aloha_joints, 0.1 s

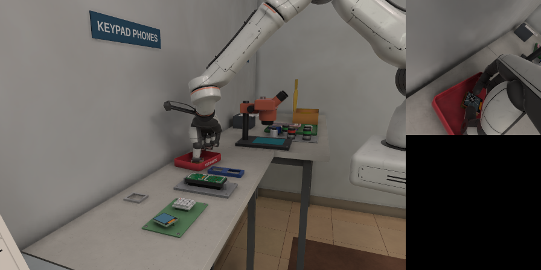R joints -28 41 96 -68 55 109, 676 180 772, 6 5 -100, 57 -82 0, 17, tips 24 39 155, 25 91 156, 9 63 89, -14 60 80, -31 60 72. Torso joints 473. Base. Camera 54 887 1070, 63 -75 -21, -77 -64 -2
[-0.481, 0.713, 1.679, -1.183, 0.961, 1.894, 0.12, 0.024, 0.039, 0.155, 0.025, 0.091, 0.156, 0.009, 0.063, 0.089, -0.014, 0.060, 0.080, -0.031, 0.060, 0.072, 0.473, 0.000, 0.000, 0.000]

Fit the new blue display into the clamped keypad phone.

[-0.481, 0.712, 1.679, -1.183, 0.961, 1.893, 0.15, 0.024, 0.038, 0.155, 0.024, 0.095, 0.156, 0.009, 0.062, 0.097, -0.014, 0.056, 0.084, -0.030, 0.056, 0.076, 0.473, 0.000, 0.000, 0.000]
